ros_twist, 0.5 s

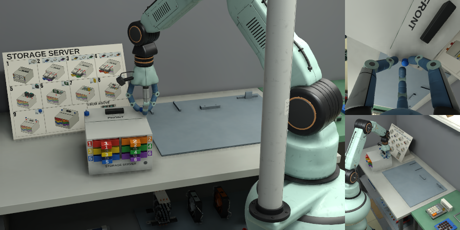R 531 80 141, 0 0 -100, 86 -50 -1, 23, tips 0 -19 146, 18 12 146, -15 9 146. Base. Camera -541 931 763, 67 -61 -43, -66 -75 2

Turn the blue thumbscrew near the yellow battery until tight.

twist: {linear: {x: 0.001, y: 0.000, z: -0.001}, angular: {x: 0.00, y: 0.00, z: 0.07}}
gripper: {position: 0.000}
thumb: {thumb_x: 0.000, thumb_y: 0.021, thumb_z: -0.011}
index: {index_x: -0.034, index_y: -0.018, index_z: -0.019}
middle: {middle_x: 0.030, middle_y: -0.018, middle_z: -0.017}
cmd_vel: {linear: {x: 0.000, y: 0.000}, angular: {z: 0.000}}
